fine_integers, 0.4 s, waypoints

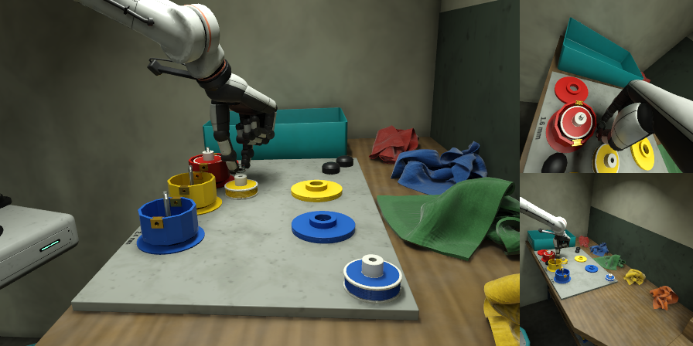R 519 338 860, 0 0 -100, 23 97 0, 7, tips 21 44 177, 22 84 179, 9 62 94, -14 59 83, -31 58 75. Base. Camera 898 -397 1095, -40 87 -30, 92 40 -5
51939,33758,86000,3597,31192,7,739,2140,4424,17665,2223,8384,17856,925,6202,9389,-1389,5852,8264,-3070,5815,7528,0,0,0

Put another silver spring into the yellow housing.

50982,29018,90873,5355,30913,32,0,2206,5235,17476,2319,7674,17659,920,6310,9193,-1492,6026,8150,-3063,5898,7394,5,6,0
